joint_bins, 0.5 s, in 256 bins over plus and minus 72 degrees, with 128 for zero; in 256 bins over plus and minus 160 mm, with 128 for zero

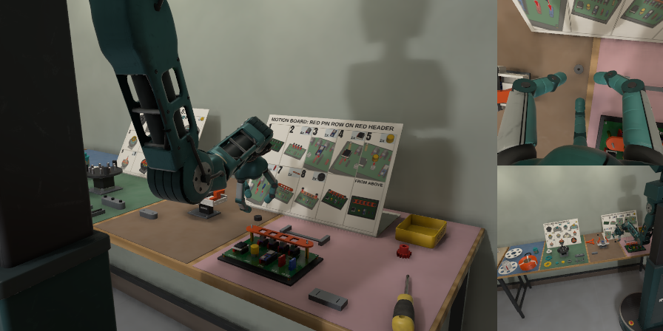R joints -3 11 93 40 -63 112, 555 95 70, 36 7 -93, -46 -86 -24, 50, tips 0 -33 152, 29 17 153, -29 17 153. Torso joints 737. Base. Camera -305 -435 414, 82 52 -24, 53 -85 -2

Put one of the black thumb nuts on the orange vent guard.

127 130 120 129 132 126 86 128 128 128 128 128 128 128 128 128 128 128 128 128
